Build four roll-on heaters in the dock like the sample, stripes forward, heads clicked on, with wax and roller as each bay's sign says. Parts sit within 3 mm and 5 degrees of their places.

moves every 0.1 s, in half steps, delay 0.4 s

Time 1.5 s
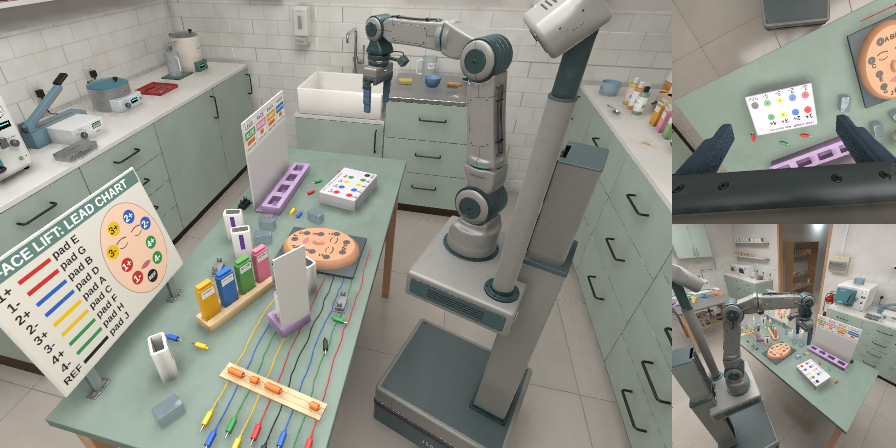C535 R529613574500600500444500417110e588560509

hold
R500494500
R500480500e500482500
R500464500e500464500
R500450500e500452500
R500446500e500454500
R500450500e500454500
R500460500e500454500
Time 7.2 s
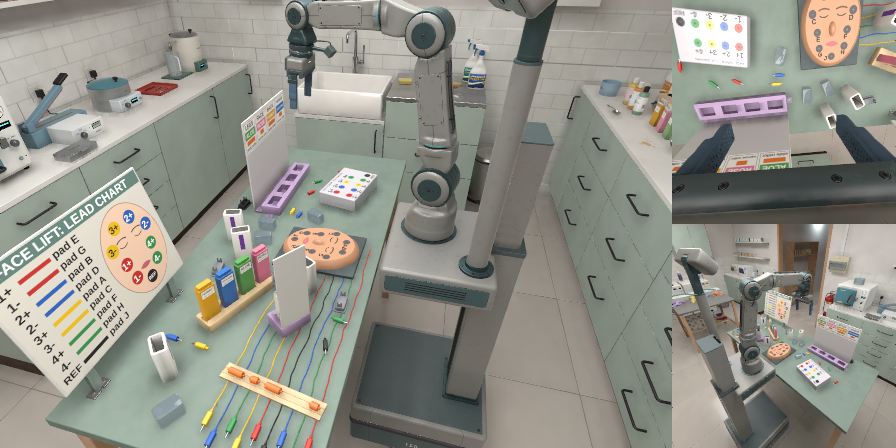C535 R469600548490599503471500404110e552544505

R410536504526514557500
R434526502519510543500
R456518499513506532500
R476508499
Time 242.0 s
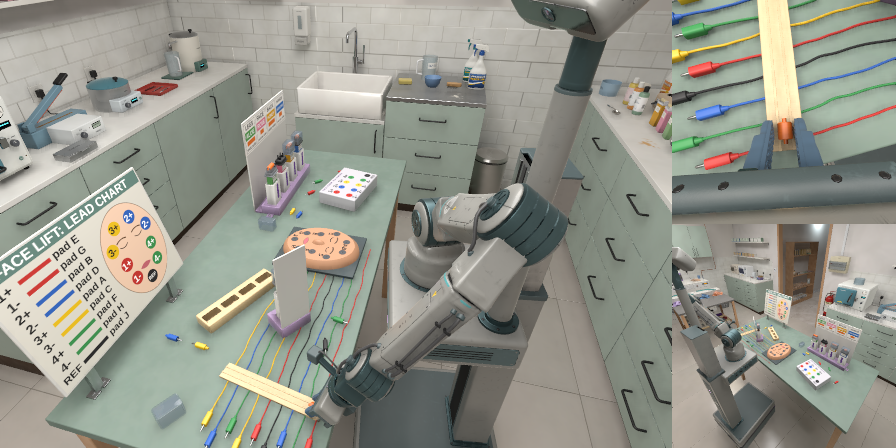C535 R484704370452585523544500590021e564585370

R500500500500500500497
hold
hold
hold
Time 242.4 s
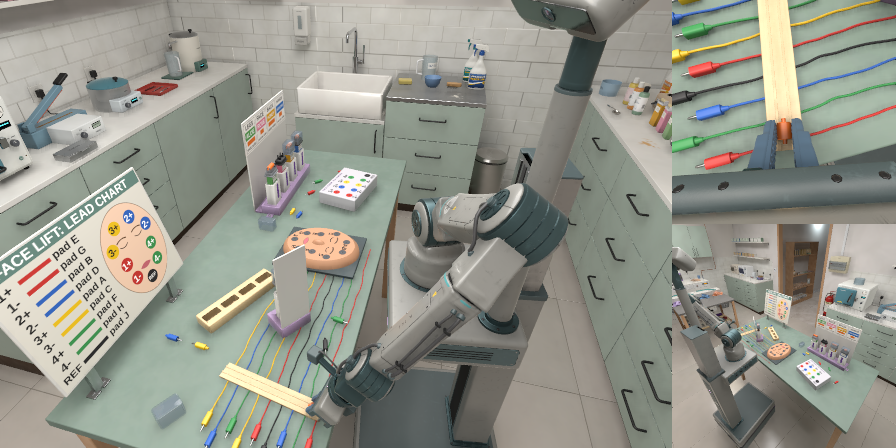C535 R484704370452585523544500590015e565585370

hold
R500476502
R502448504498500498500
R508414514496504496500
R513394528496510492500
R521384549492520486500
R530388573487528480500
R533398595483534476500
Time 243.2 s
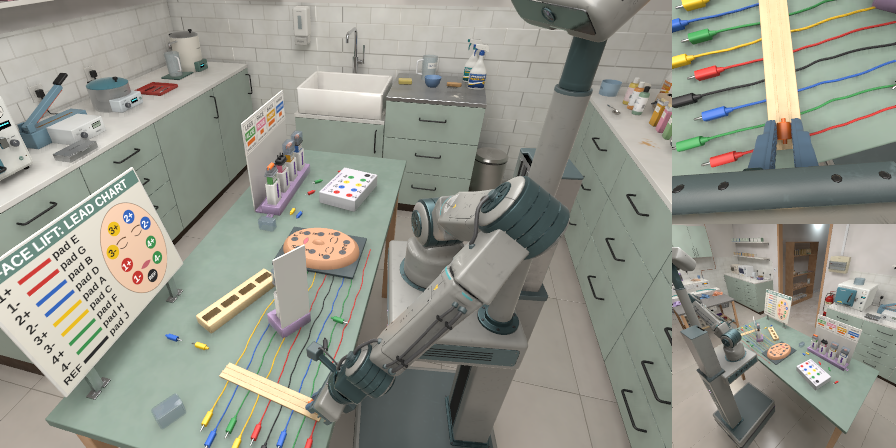C535 R485699370452585523543500590015e565581373

R533410605483536478500
R527428607483538480500
R523442605486536482500
R519456602488534486500
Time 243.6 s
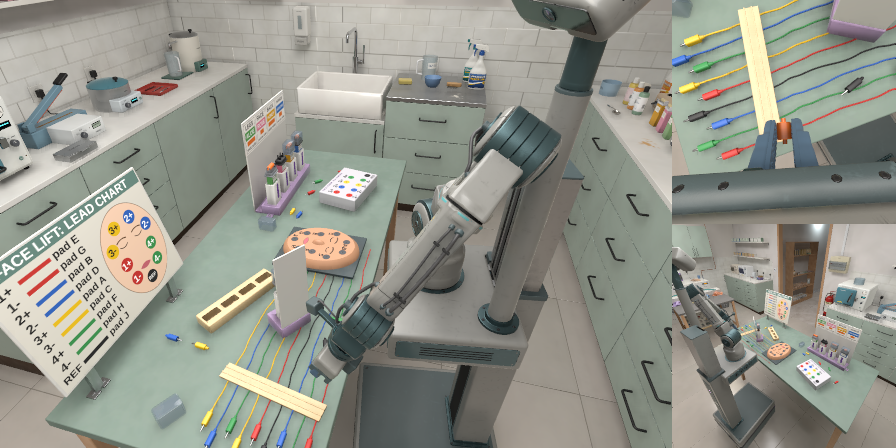C535 R489677379463590523554501584015e564561393

R513466596490530488500e427482702
R509472592490530490500e433504700
R503468600490532492500e463522689
R503466616490536494500e501536680
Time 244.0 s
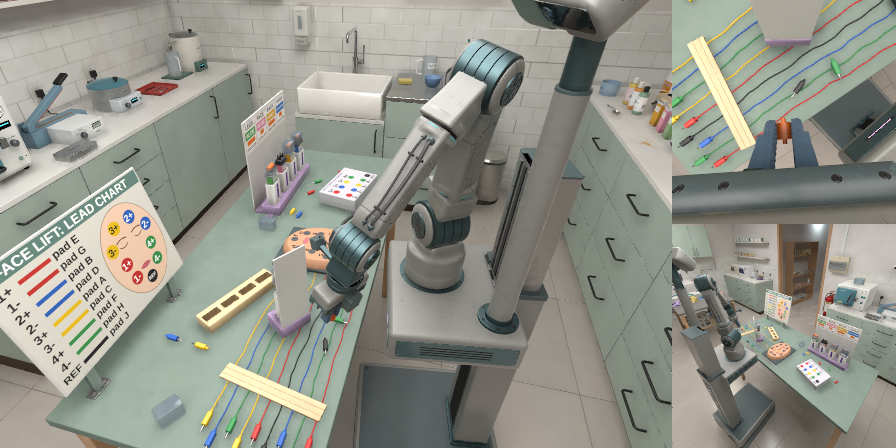C535 R494662399481596518573502569015e558546425

R500468632490538494500e531546667
R494472640490540494500e556550641
R488476642492538496500e567546608
R482480641496536498500e570540578
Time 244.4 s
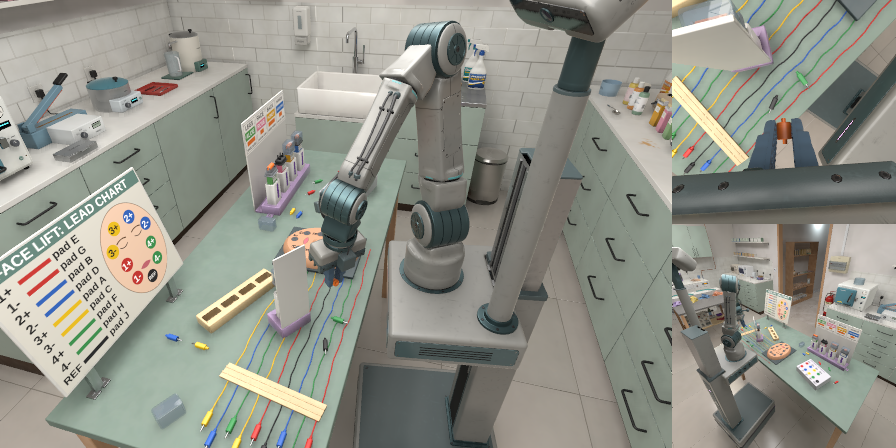C535 R496656418491599513585501552015e546545465

R478482643498536498500e563532552
R474486643500534498500e551526533
R470488643502532500500e537516521
R466490643506530502500
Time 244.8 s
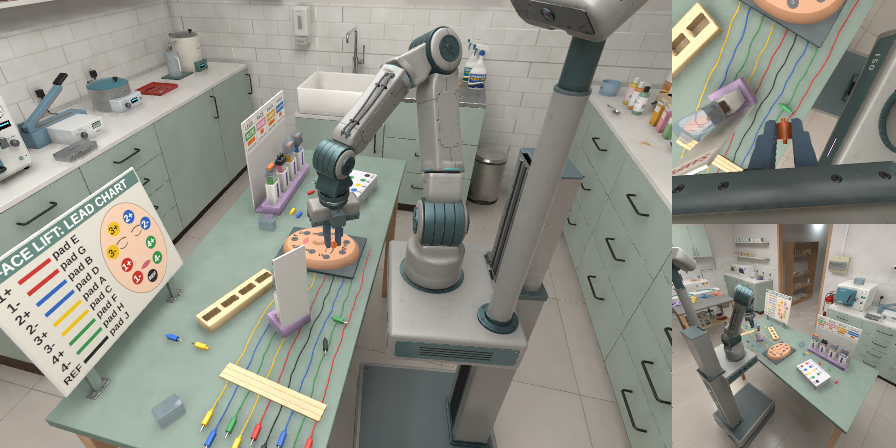C535 R495650445497600506596501528015e555555495

R460492643508528502500
R458494643510526500500
R454498641510522500500
R450498641512520500500
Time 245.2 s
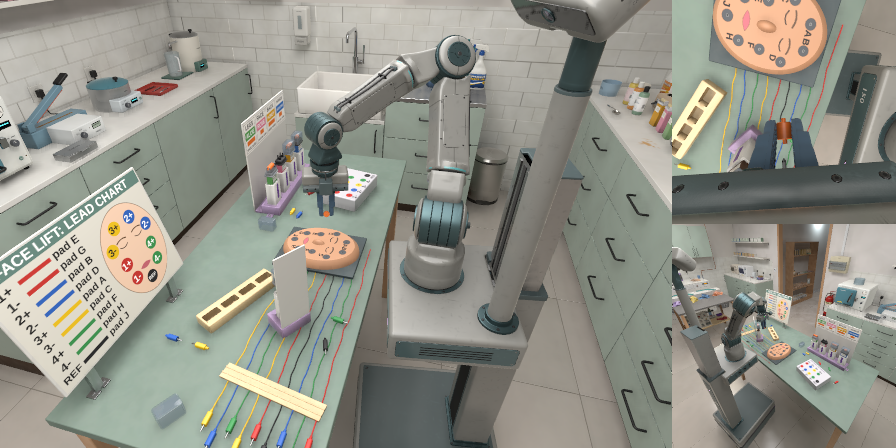C535 R490647473500600505600500505015e566561504

R448500641516518500500
R444500642518516500500e447524527
R442502640520512499500e441532534
R440504638520510499500e435538534
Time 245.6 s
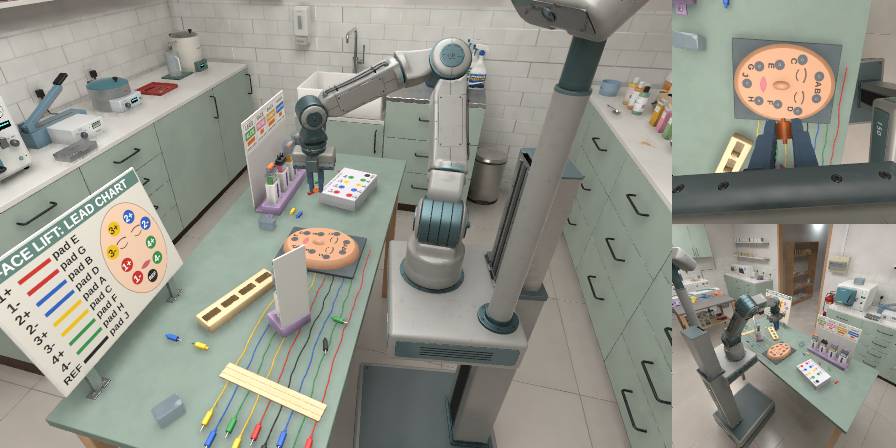C535 R481646501501600509599500487015e564563508

R436506638524506499500e429540532
R432508636526502497500e425546530
R430510634526500497500e419552526
R428514632528500497500e415558520
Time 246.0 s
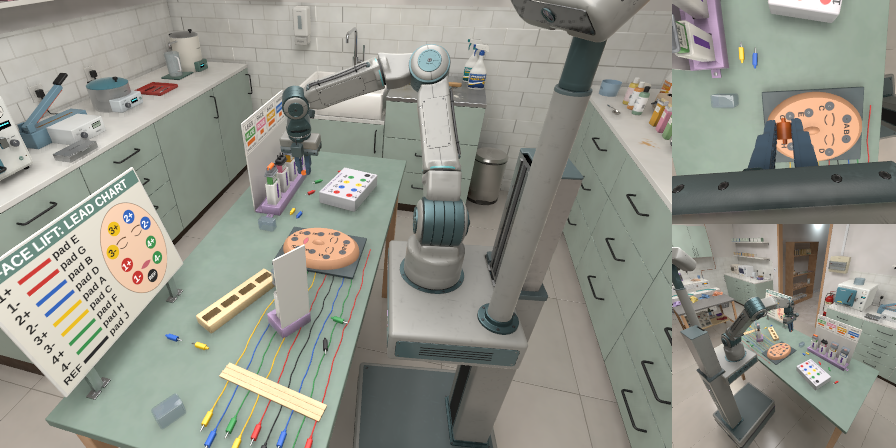C535 R471647529503598518597501476015e554568514

R429518626530500497500e412560516
R431520614530500497500e414560510
R442522592524500497500
R460524561518500500500
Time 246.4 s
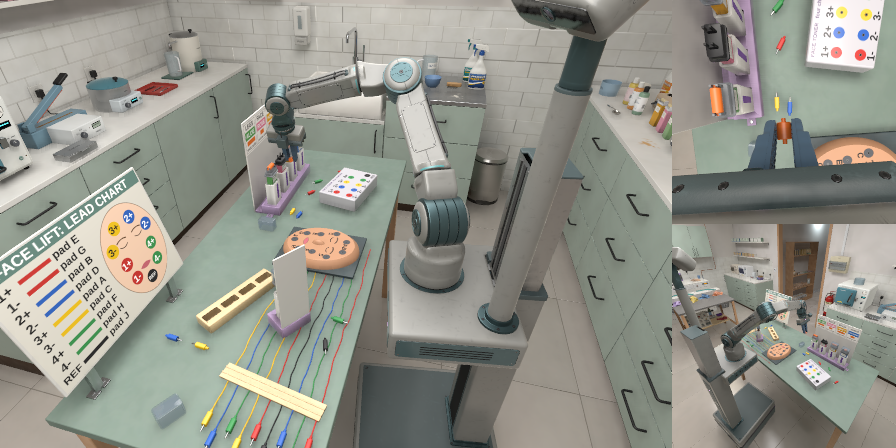C535 R458649556506594533597503474015e539578520

R477518535512500500500
R488508514
hold
R498496500502500502500
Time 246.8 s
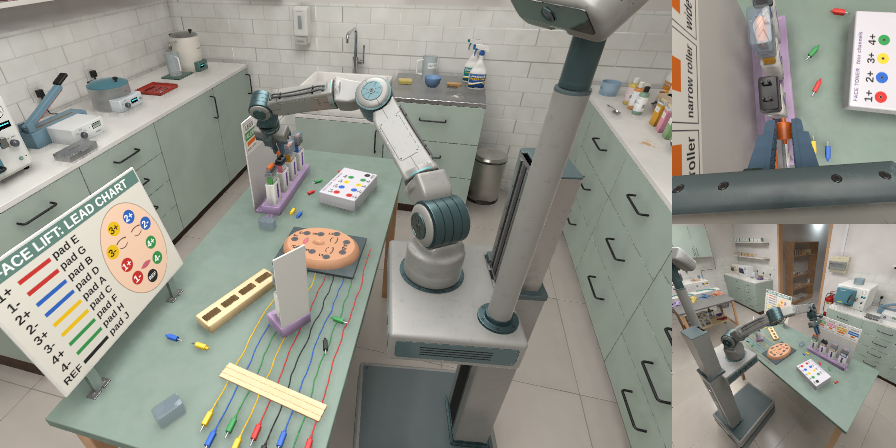C535 R445655578509587548596504474015e522591523

hold
hold
R505500520
R511502538
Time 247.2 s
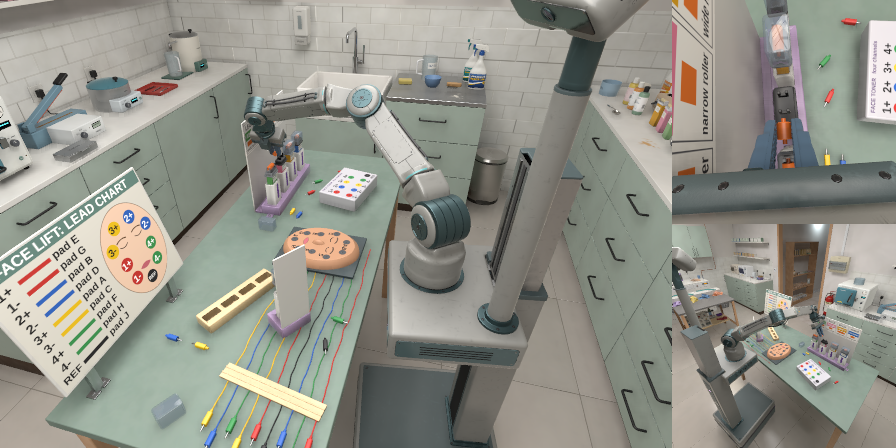C535 R441658582509585552596505474015e518594523

R513506546
R511508540
R505506522
R502502510
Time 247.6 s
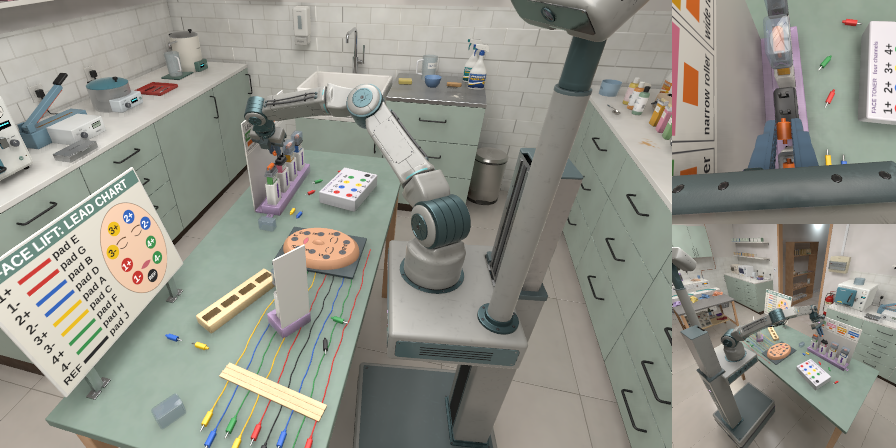C535 R441657583509585553596506474015e518594523

hold
hold
hold
R500502498
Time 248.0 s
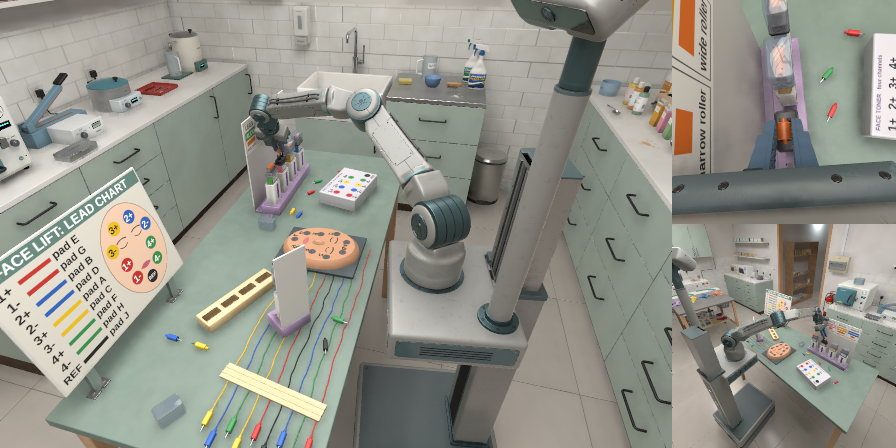C535 R444659591509585552596506474015e518597525

R500506498
R500510498
R500512500
R500512500e502510506
R500512500
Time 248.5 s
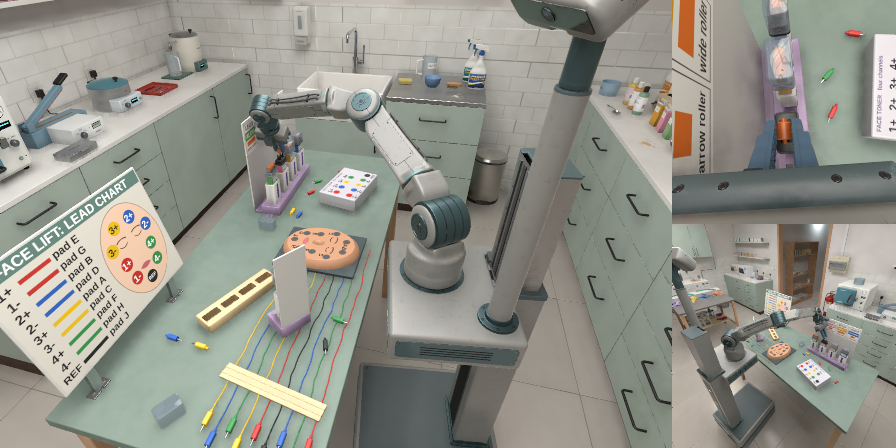C535 R444659591509585553596506474015e518597525

R500514500
R500512500
R500510498
R500506500
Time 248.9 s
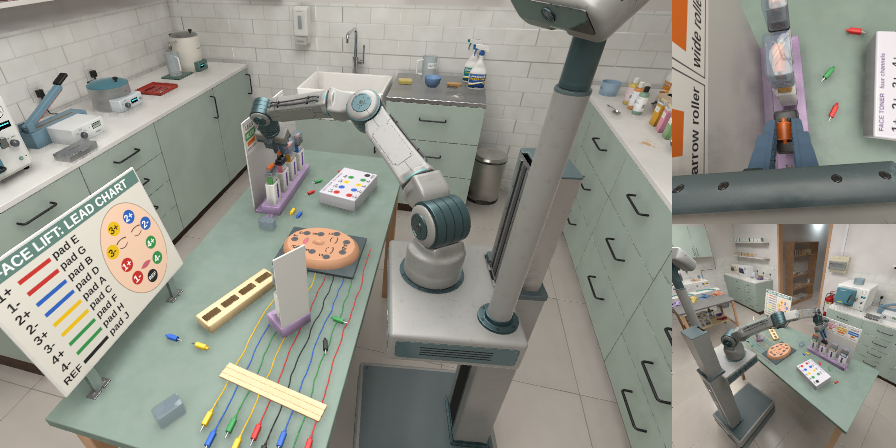C535 R444661591509585553596506474015e518598525

hold
hold
hold
R500500498500500500507
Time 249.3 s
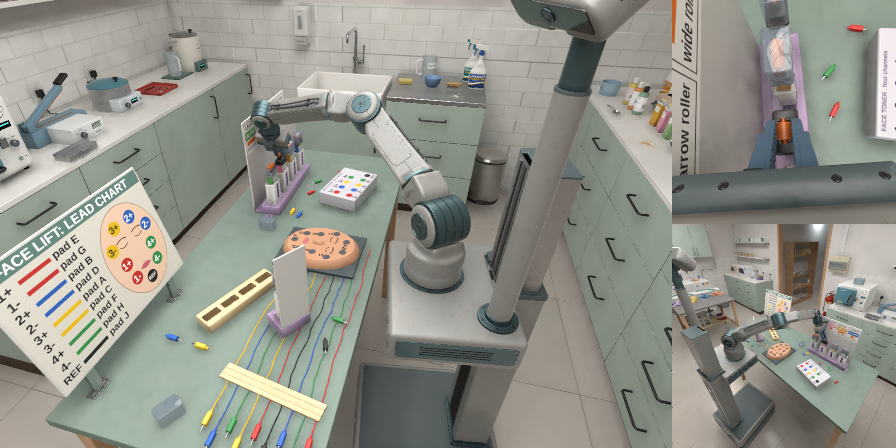C535 R444663591509585553596506474015e519600526

hold
hold
hold
hold
hold
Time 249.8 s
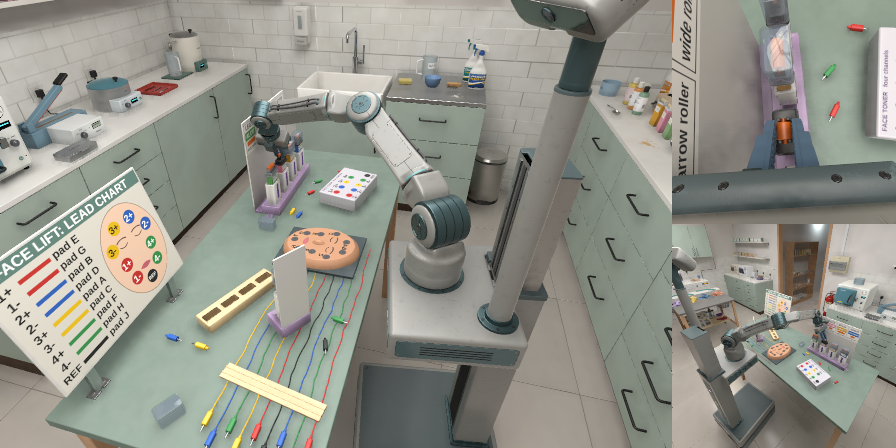C535 R444664591509585553596506474022e518600526

R500482500
R500466498
R502458482
R503466460
R500474428e520458485
R495480398e517452480
R491488374e509452474
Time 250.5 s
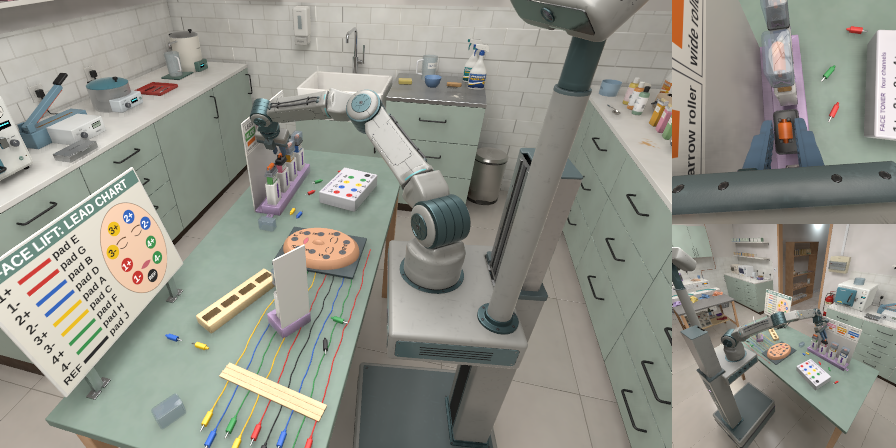C535 R444660591509585553596506474022e519598525

R486496364e499454466
R482504360500502500500e489462464
R482506358498504500540e481470465
R482508356496510500540e471478465
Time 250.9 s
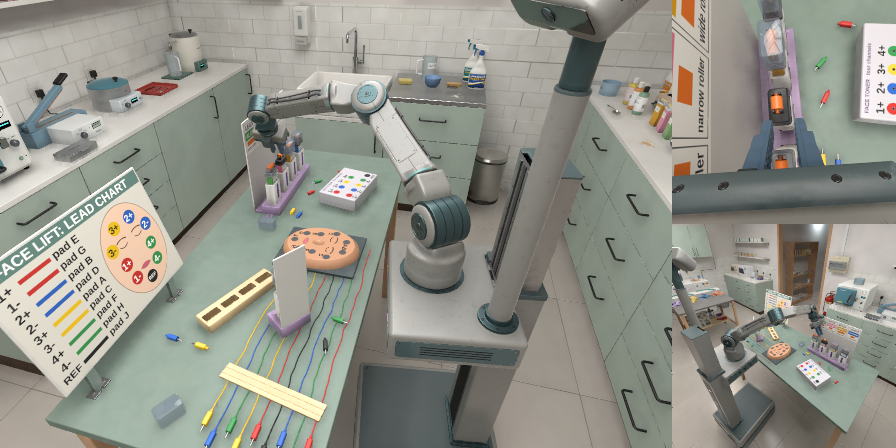C535 R444655578509585553596506474022e522590522

R482512358494514500538e463486465
R480514358492520502500e455494465
R482516356490524502500e453502467
R482516356488530504500e449506465
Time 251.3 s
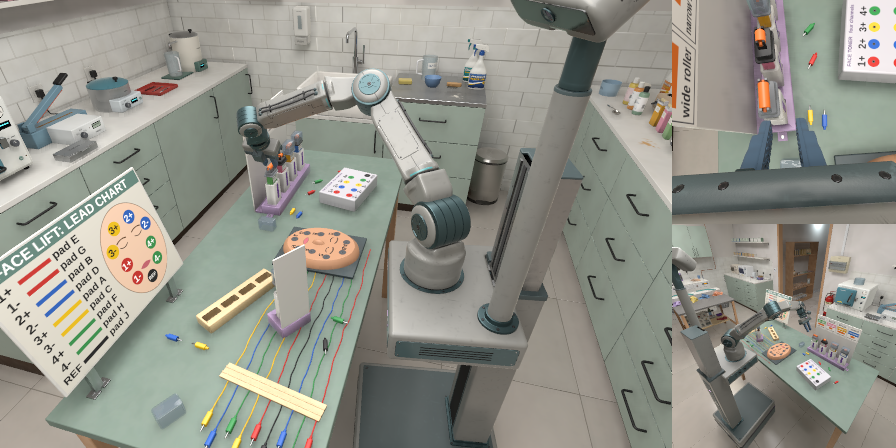C535 R441655550509584553596506473040e521582515

R480518356486532506500e447510465
R480520358486536506500e447514463
R480520358486538506500e447516463
R478522357486542508500e449518461
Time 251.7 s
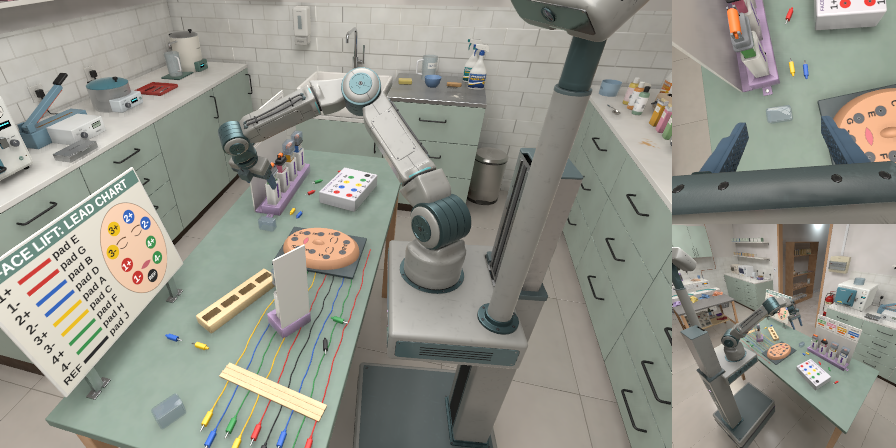C535 R438657522514587547592506461078e512580508

R478522357486544512500e453516461
R478524357486546514500e457516459
R476522357486546514500e461512457
R474524357486548516500e461512455
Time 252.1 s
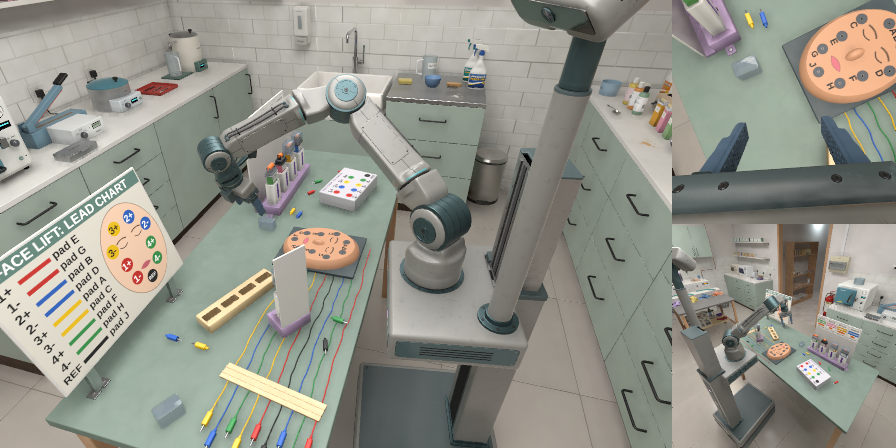C535 R434661493521591535579505439078e502582501

R472526359488550518500e463510453
R474526361491552520500e467508449
R472528361491552520500e466508441
R470528361493554522500e468506435
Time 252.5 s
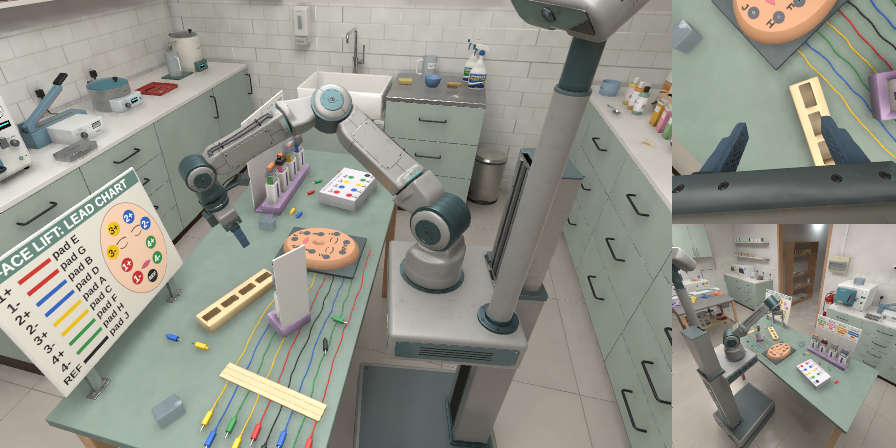C535 R430665464521596520556505417078e493585492

R468528361495556522500e470504425
R468528363497556524500e472502415
R468530365501556524500e473506405
R466532367503558526500e475510393
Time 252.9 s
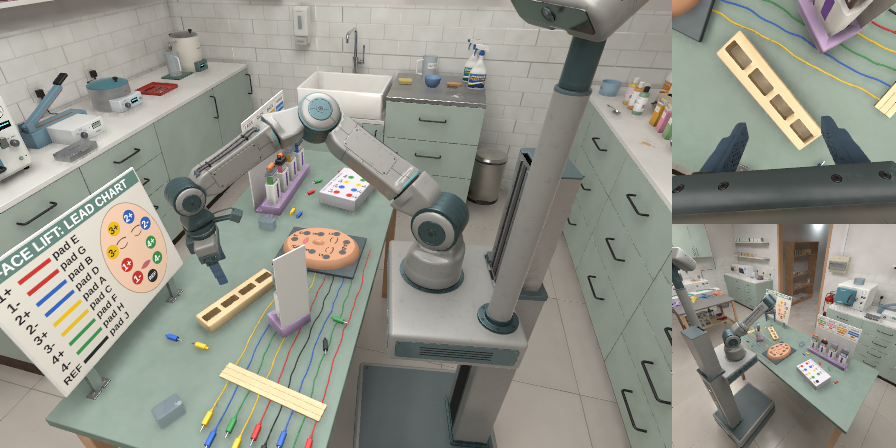C535 R425671436514599507523504403078e485587481

R466534369505560526500e477520381
R464536371507560524500
R465540375509558524500
R465544387511552522500
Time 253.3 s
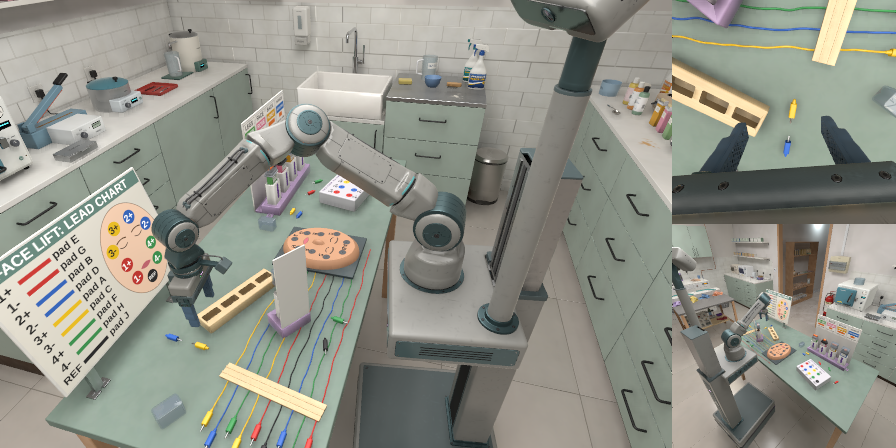C535 R419676408501600503484503401078e479588464

R469544403510546518500
R474538435508532512500
R481532463504518508500
R488518488
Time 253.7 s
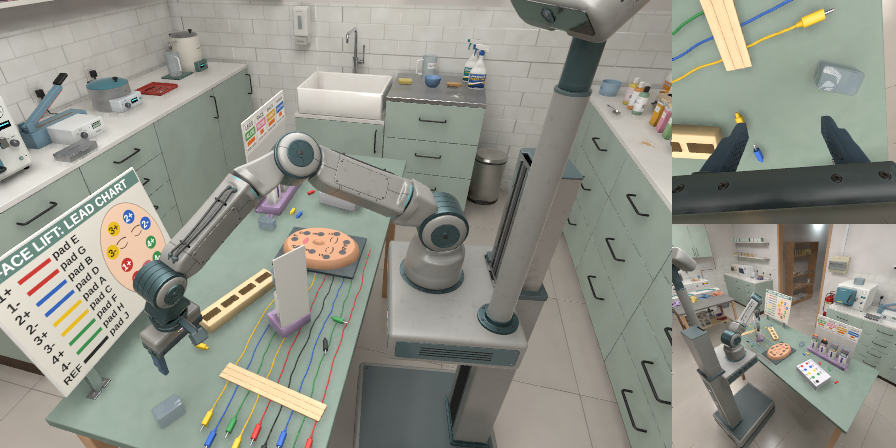C535 R413684382488599510445502416078e475595438

R496506496500502502500
hold
hold
R498500502
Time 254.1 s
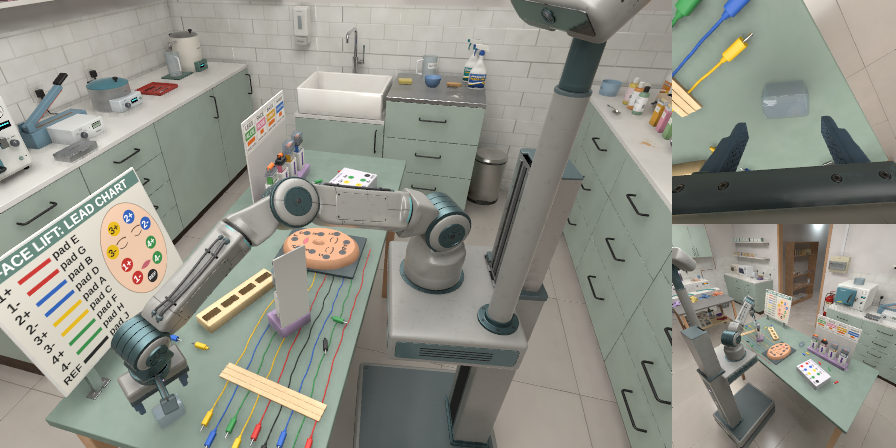C535 R408692367483597519427501432078e475607418

R500508502
R504522500500498500500e494510504
R506536498500498500489e492518502
R504544500
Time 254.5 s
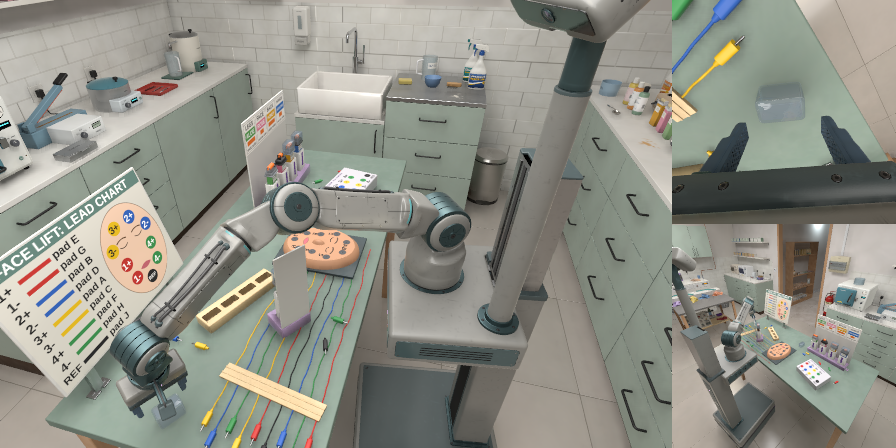C535 R408693367483597519426500432078e474608417

R502542500
R502536500
R502524500
R500512500
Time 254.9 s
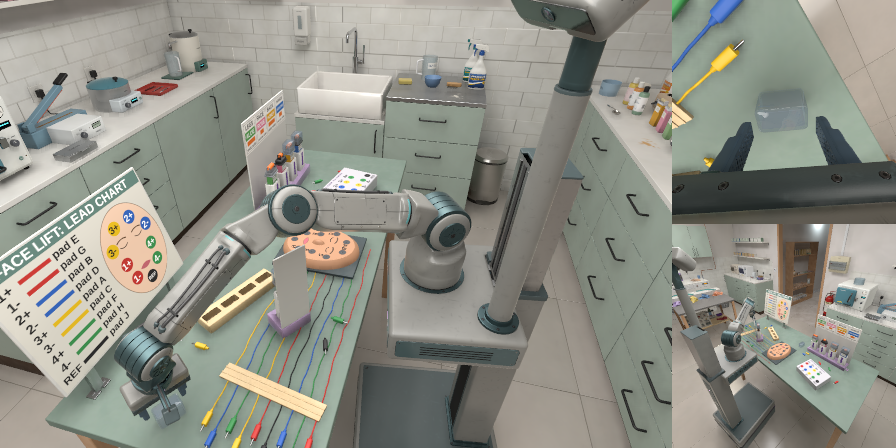C535 R408698367483597519427500432067e474610417

hold
hold
R500498500500500500460
R500498500500500500460
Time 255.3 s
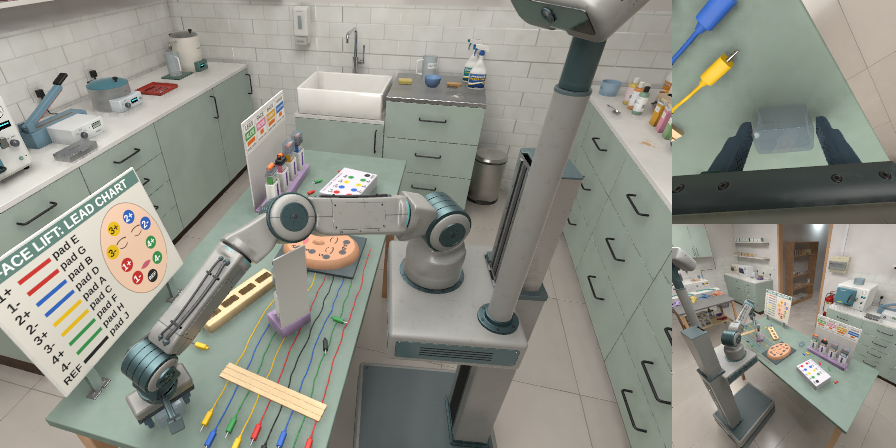C535 R408704367483597519427500432067e473614417

R500500500500500500460
R500500500500500500490
R500500502500500500490
R500500502500500500490
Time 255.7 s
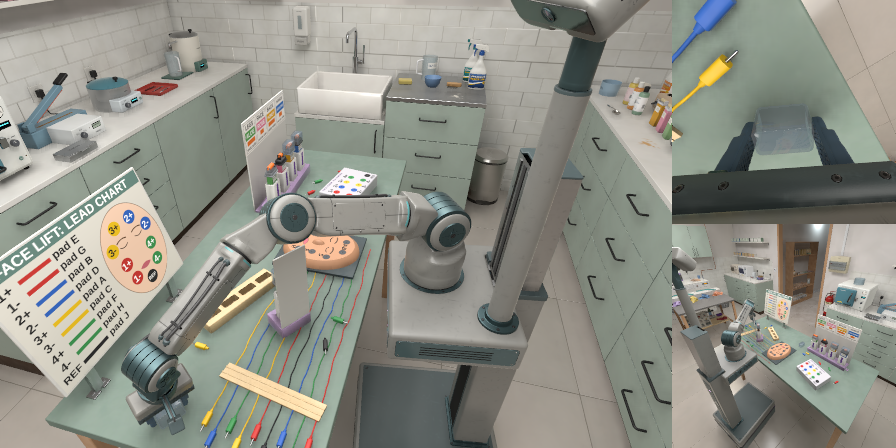C535 R408705366483597519427500432056e473614416

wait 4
R502482502
R502462508
R505446534500498500500
R510444564500496500500
R515442596500492500500e508418590
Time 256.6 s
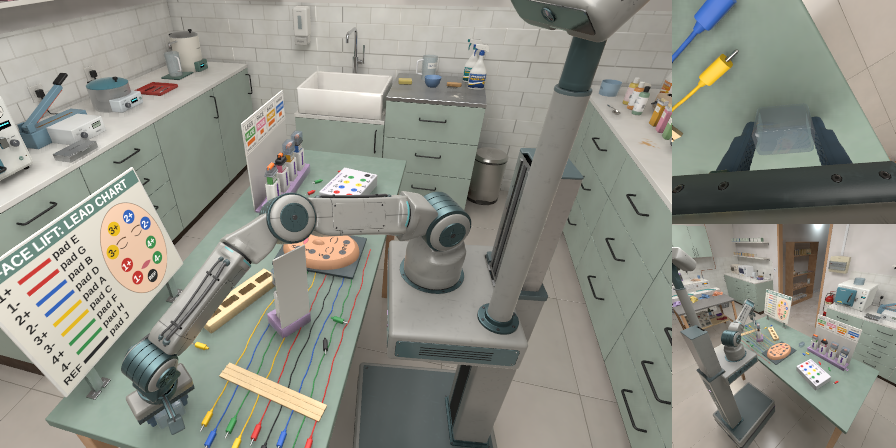C535 R408705367483597519427500432056e473614416

R519440616500492500500e517414604
R521444627500492498500e525416607
R522448631500492498500e535420601
R522452633500490498500e541428597
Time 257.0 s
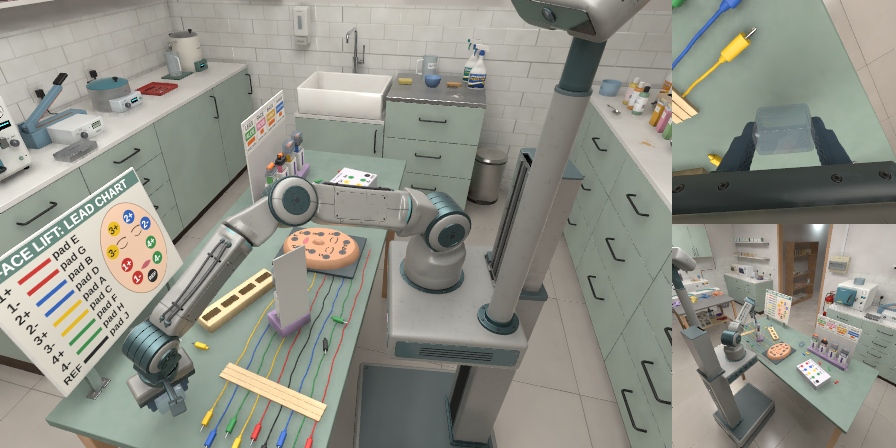C535 R409696373482597519428500431056e474604422

R522454633500490498500e549436595
R522456633500492498500e552442591
R522458633502492500500e556448584
R522460633502490500500e560452580
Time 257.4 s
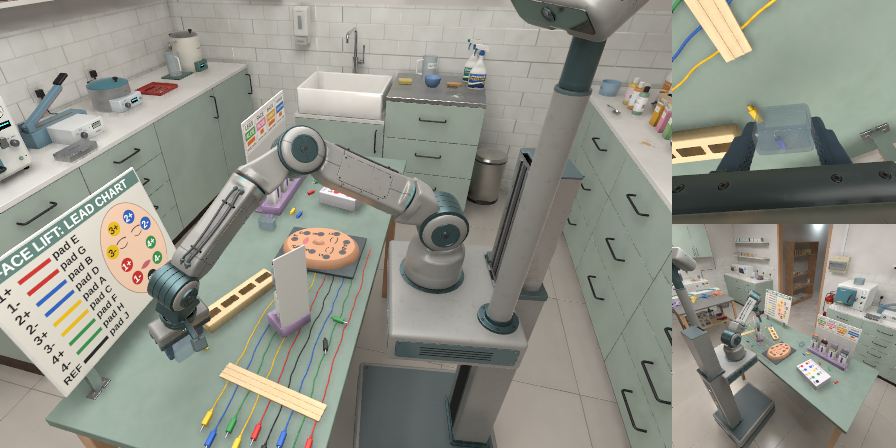C535 R413685397481597517432499426056e479587443

R522462635500490500500e562458576
R522462635500492498500e564464574
R522462635500492498500e564470568
R522464633500490498500e564476564
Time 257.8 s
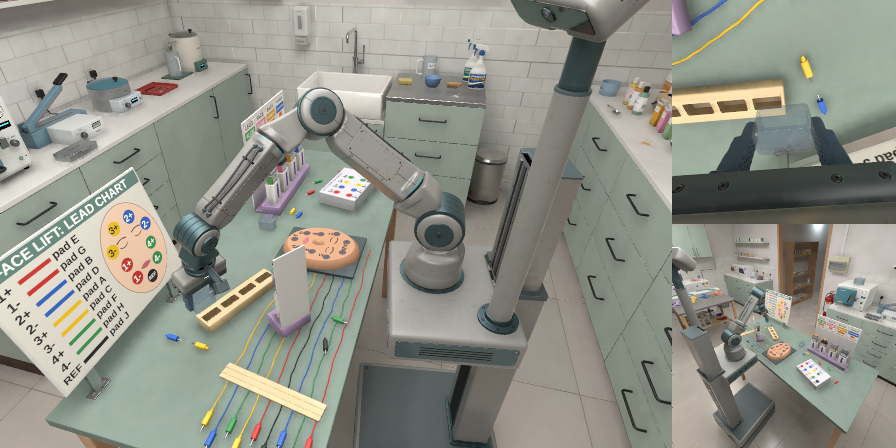C535 R417676424480597516437500422056e489575462

R522466635500490500500e564480562
R524468637500490500500e562486560
R524468637500492500500e560492558
R522468635500492498500e558498556
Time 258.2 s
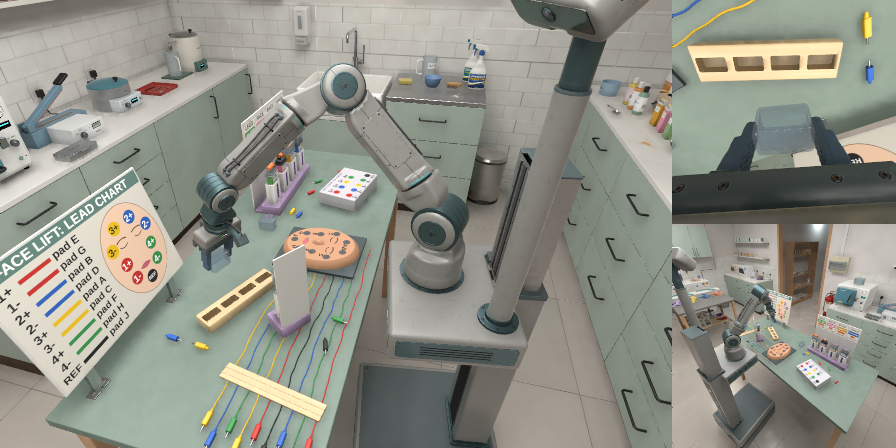C535 R421668451479597515443500418056e502567477

R522470635500490498500e554504555
R522472637500490500500e550510555
R524474637502490500500e548514555
R524474637500490500500e542520555
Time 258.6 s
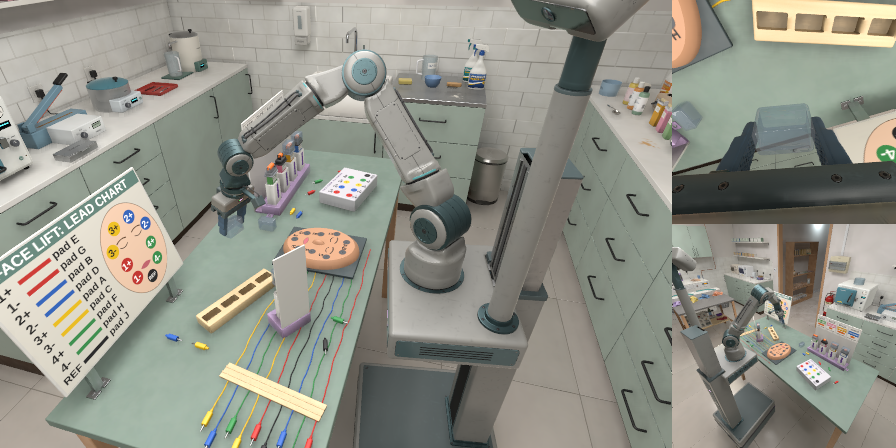C535 R425661478478597513448499414056e515564489

R522476635500490500500e536526555
R522478637500492500500e532532555
R522480637502492500500e525538553
R522482637500490500500
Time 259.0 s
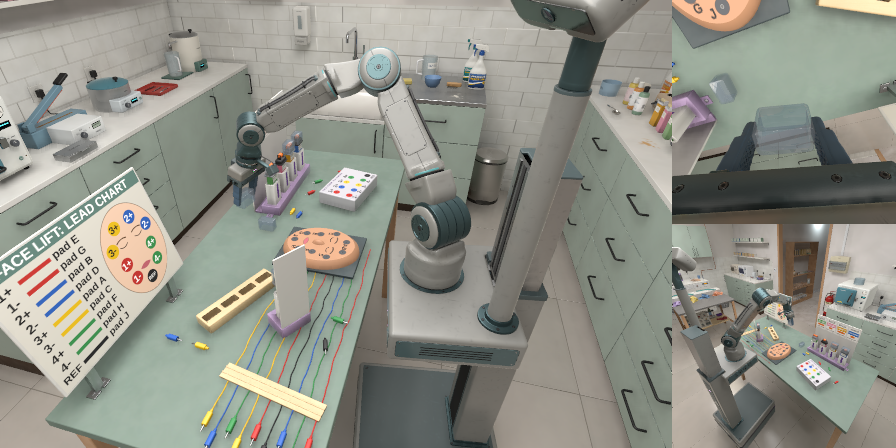C535 R429655505477597511454500411056e525566500

R522484637500490500500
R524486639500490500500
R524490637502490500500e497560548
R524498637502490500500
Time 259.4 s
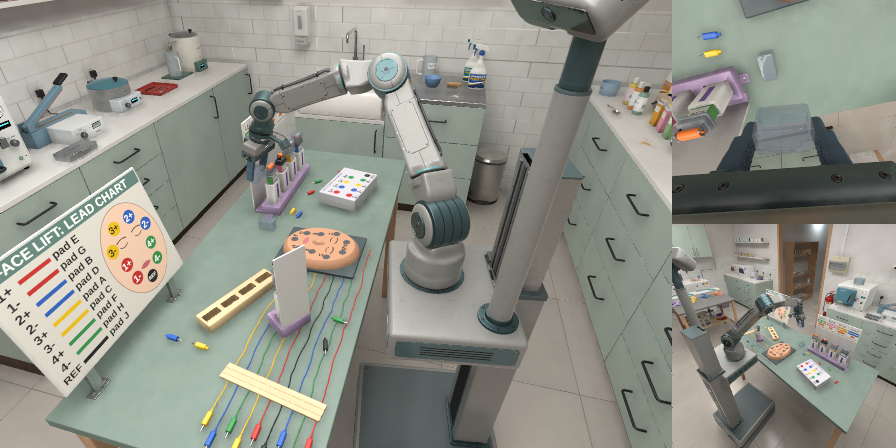C535 R434651533476597510460499408056e531572512

R522506635500492500500
R519518624500492500500
R515530606502492500500
R510538570
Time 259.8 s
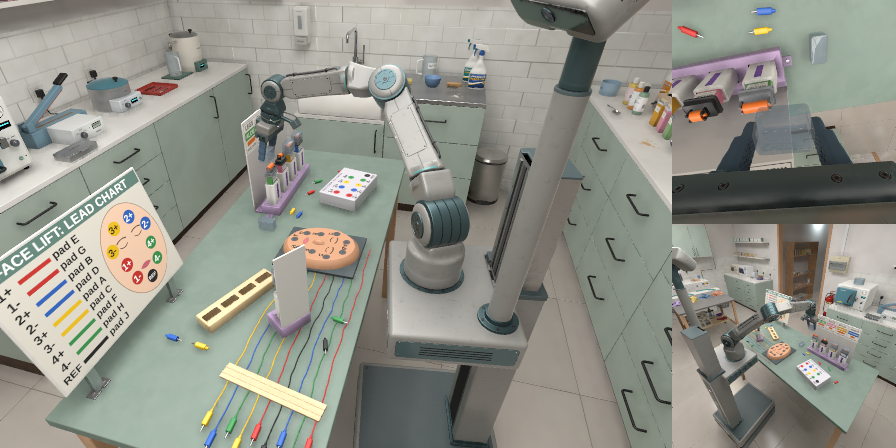C535 R438648561476597508467499406056e533582521

R505536538502498500500
R500522512
R500510502
hold
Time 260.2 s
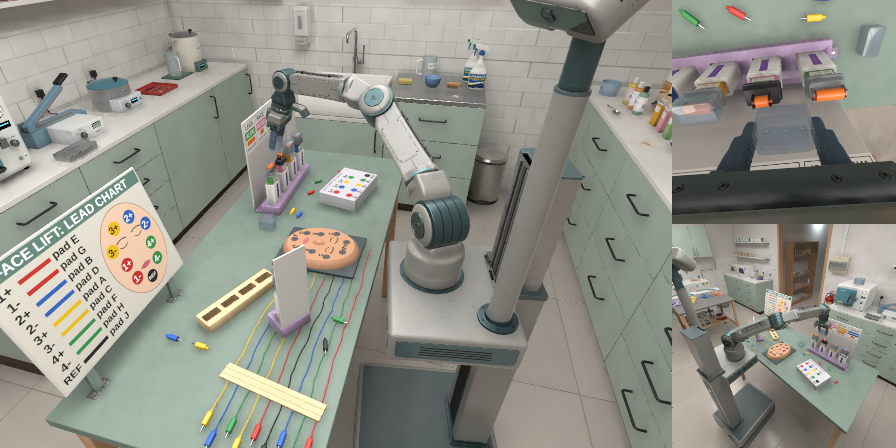C535 R442651586475597506473499404056e526598528

hold
hold
R500508500
R502518500
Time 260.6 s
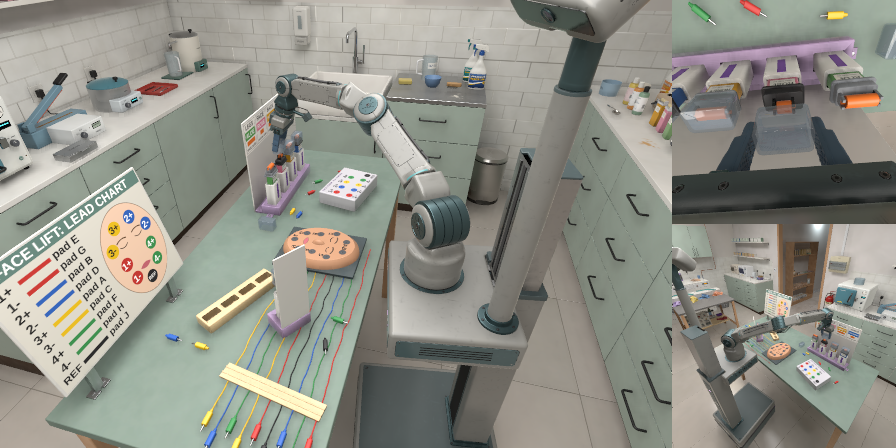C535 R442656591475597506474500403056e524602530

R502526500
R500526500
R500524498
R500520500
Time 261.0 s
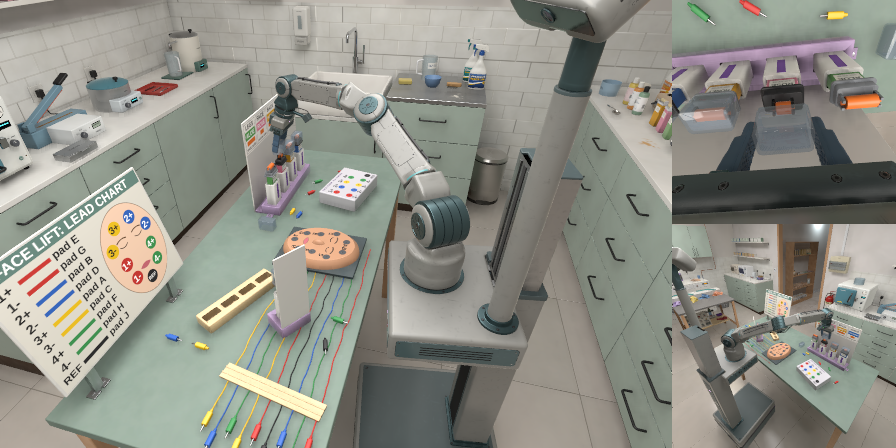C535 R442657591475597506474500403056e524602530

R500516500
R500516500
R498516498e504512508
R500518500e502514510
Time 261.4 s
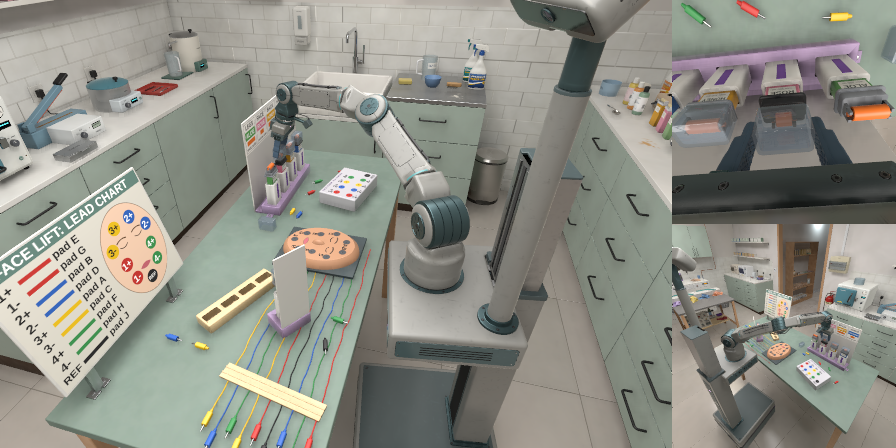C535 R443662591475597506474500403056e525604531

Re502510506
hold
R500500498
hold
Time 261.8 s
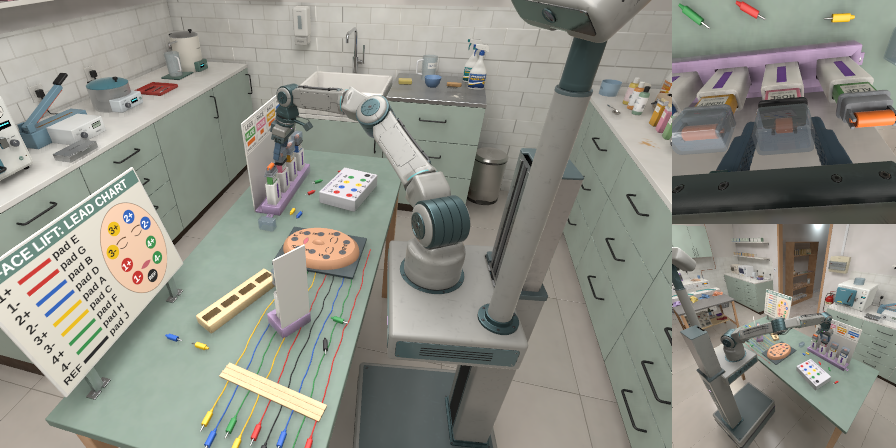C535 R443665591475597506474500403056e526605531

hold
hold
R500500500500500500510
hold
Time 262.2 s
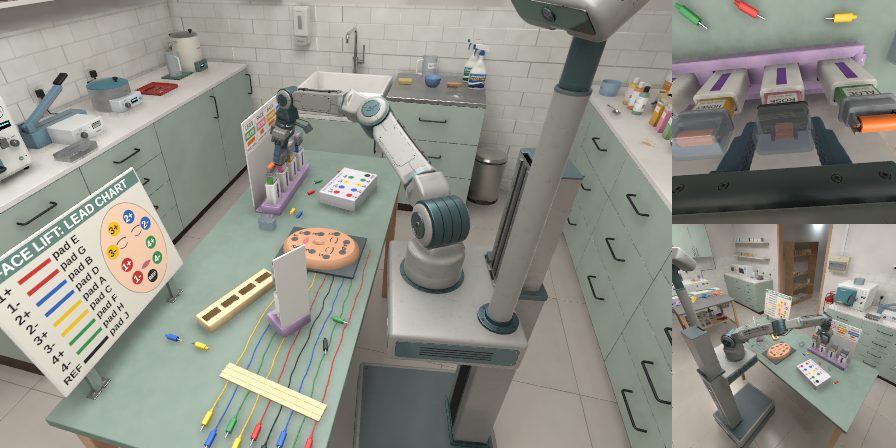C535 R442666591475597506474500403056e526606532

hold
hold
hold
hold
R500478500
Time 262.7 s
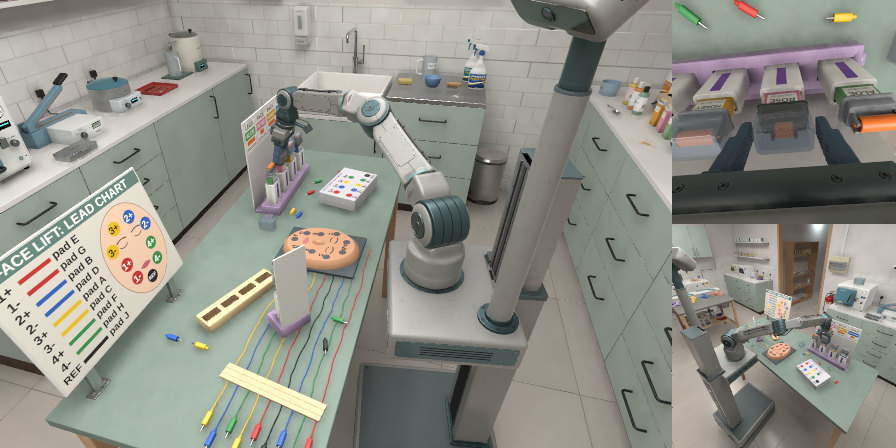C535 R442666591475597506474500403066e526606532

R500454498
R502430490500504500500
R507426478500512500500
R515436452500528498500
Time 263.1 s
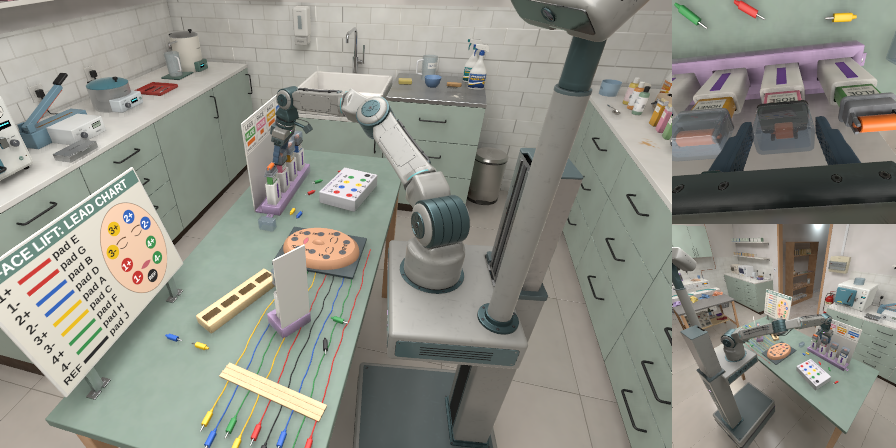C535 R442666591475597506474500403066e526606532

R522456419498546498500
R523488391498564496500
R521518381498576496512e528406441
R509544382498582496500e498428440
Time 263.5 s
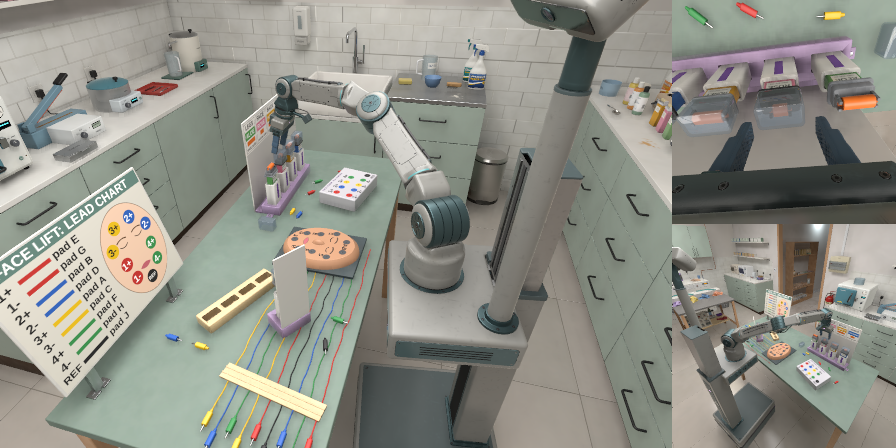C535 R443655589475597507471500404066e526600530

R499560390496584498500
R487572400496586498500
R478582411496586498500
R464596423496584500500
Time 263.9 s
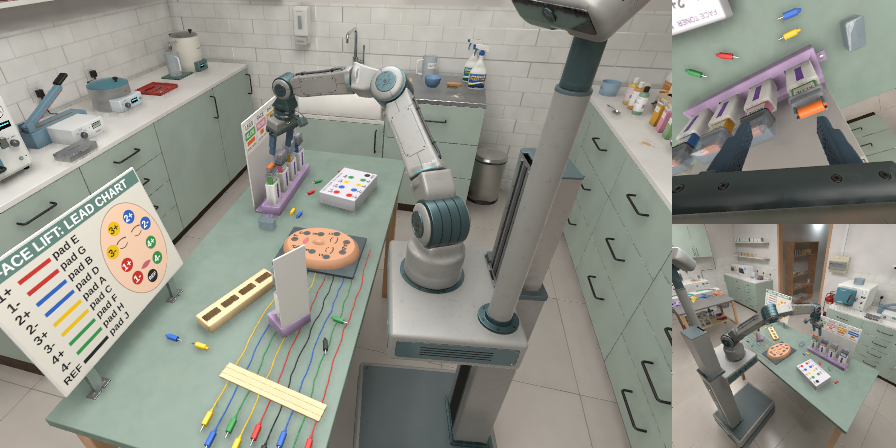C535 R447651570482597515435500424078e535580520

R454606435494580500500e412546488
R453606453496570500500e416560500
R457598469498556500500
R470578483498534502500
